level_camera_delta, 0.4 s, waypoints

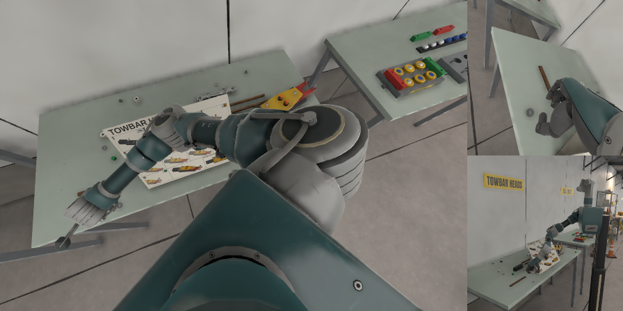R -479 661 60, 2 100 1, -89 1 46, 18, tips 16 24 107, 17 70 107, 6 43 75, -10 40 66, -21 39 59. Base. Head -49 69. Camera 732, 0 93 36, 100 0 0

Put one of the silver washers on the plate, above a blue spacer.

R505578500500495501499t500500500i500500500m500500500r500500499l500500500 B500500500 E500500
